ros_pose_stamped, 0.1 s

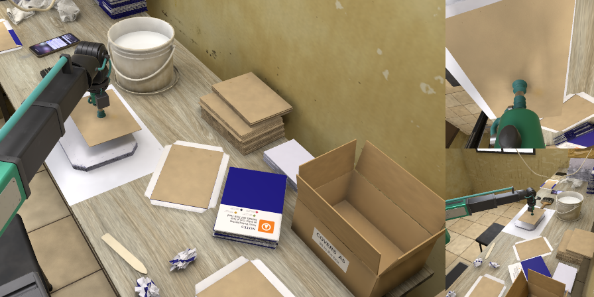R 609 -539 832, 0 0 -100, -2 -100 0, 0. Camera -472 -198 1709, 61 -42 -67, -55 -84 3
pose: {position: {x: 0.6089, y: -0.5391, z: 0.8318}, orientation: {x: 1.000, y: -0.009, z: 0.001, w: 0.001}}
gripper: {position: 0.0000}

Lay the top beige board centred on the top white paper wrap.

pose: {position: {x: 0.6173, y: -0.5137, z: 0.8018}, orientation: {x: 1.000, y: -0.009, z: 0.002, w: -0.001}}
